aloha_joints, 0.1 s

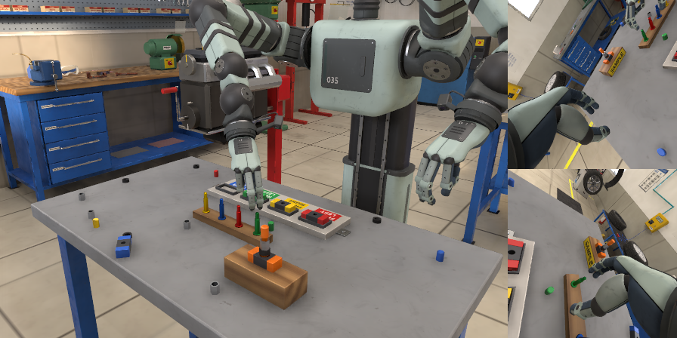R joints 112 14 51 97 22 3 -50, 517 36 84, -4 7 -100, 69 72 2, 60, tips 12 3 104, 20 75 105, 6 75 105, -8 34 55. L joints 141 3 -50 124 -56 3 -41, 434 349 154, -1 0 -100, -97 26 1, 34, tips 13 -16 104, 20 -62 105, 5 -63 105, -9 -34 55. Torso joints 767. Base. Camera 1074 538 411, -70 -63 -34, -67 74 0
[2.456, 0.050, -0.878, 2.158, -0.975, 0.060, -0.714, 0.42, 0.013, -0.016, 0.104, 0.020, -0.062, 0.105, 0.005, -0.063, 0.105, -0.009, -0.034, 0.055, 1.948, 0.242, 0.896, 1.693, 0.378, 0.060, -0.867, 0.75, 0.012, 0.003, 0.104, 0.020, 0.075, 0.105, 0.006, 0.075, 0.105, -0.008, 0.034, 0.055, 0.767, 0.000, 0.000, 0.000]

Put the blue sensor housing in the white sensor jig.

[2.456, 0.050, -0.878, 2.158, -0.974, 0.060, -0.714, 0.42, 0.013, -0.016, 0.104, 0.020, -0.062, 0.105, 0.005, -0.063, 0.105, -0.008, -0.033, 0.055, 1.934, 0.252, 0.892, 1.649, 0.422, 0.100, -0.756, 0.75, 0.012, 0.003, 0.104, 0.020, 0.075, 0.105, 0.006, 0.075, 0.105, -0.008, 0.034, 0.055, 0.767, 0.000, 0.000, 0.000]
